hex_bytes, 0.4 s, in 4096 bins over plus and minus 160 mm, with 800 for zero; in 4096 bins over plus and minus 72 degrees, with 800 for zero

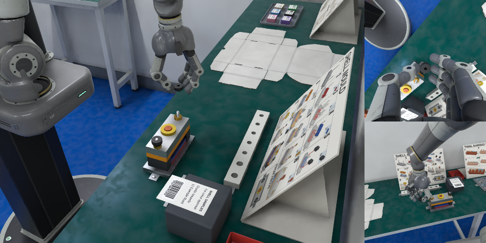R -36 523 852, 5 100 2, 96 -5 29, 24, tips 0 -24 176, 30 19 178, 0 23 178, -30 21 177. Camera 670, -3 61 79, 100 5 0

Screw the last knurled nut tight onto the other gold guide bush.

6D178C7EB7F7830411F0A8007F4806800800800800800800800800800
